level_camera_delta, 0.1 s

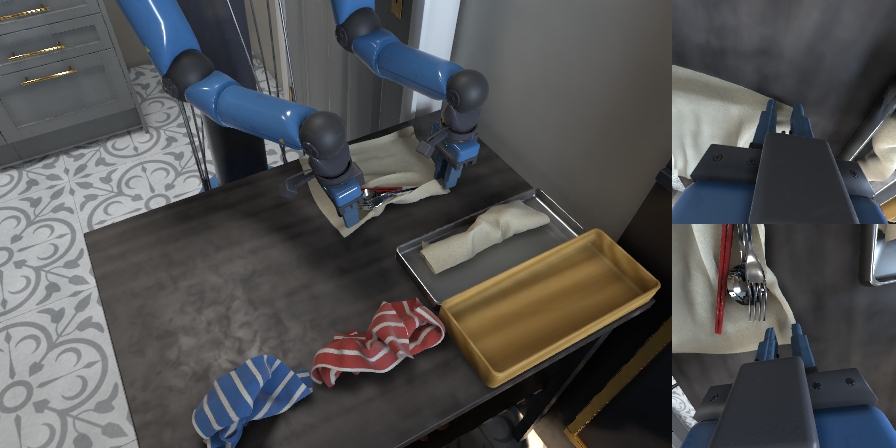R 18 753 672, 19 98 10, 46 0 -89, 22. L 228 769 792, -1 100 4, 46 4 -89, 22. Base. Camera 790, 0 76 65, 100 1 0

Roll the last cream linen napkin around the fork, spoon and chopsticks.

R500511500 L502501494496500498500 B500500500
